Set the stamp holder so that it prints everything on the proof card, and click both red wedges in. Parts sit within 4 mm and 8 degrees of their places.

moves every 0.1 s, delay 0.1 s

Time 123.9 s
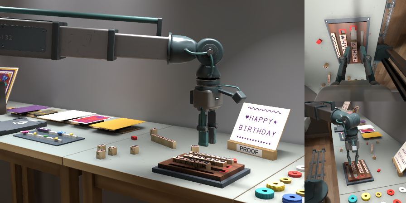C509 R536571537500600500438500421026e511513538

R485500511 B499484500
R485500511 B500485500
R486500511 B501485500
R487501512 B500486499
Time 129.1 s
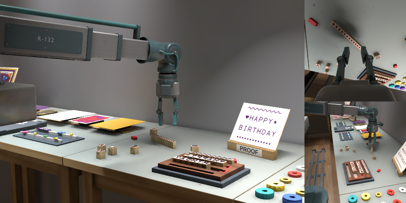C509 R511576623500600499599499490033e492516605

R479507575501446501500
R481507570501450501500
R483508562501456500500
R487509546501467500500
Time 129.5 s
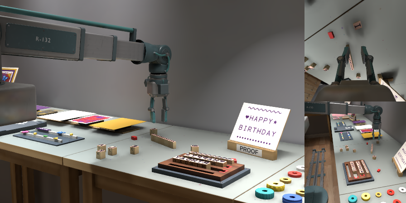C509 R503579649500600499586500552033e487518629

R491510530501478500500
R496510515500488500500
R498509506
hold
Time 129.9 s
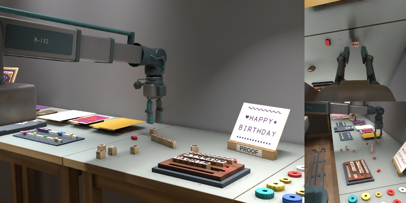C509 R500582660500600499569500572033e484522641

R500503500
hold
hold
hold
R500506499
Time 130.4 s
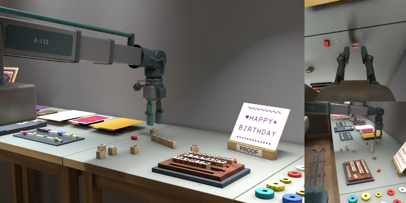C509 R500583660500600499569500573033e484523641

R500512499501499501500
R501516499
R501516500
R500512500500500500500
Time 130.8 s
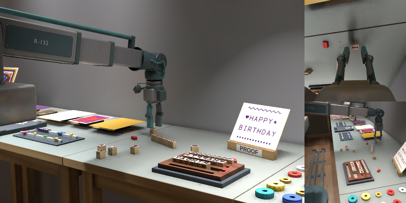C509 R500587660500600500568500573033e485526641

R499508500500500500481
hold
R500501500
hold
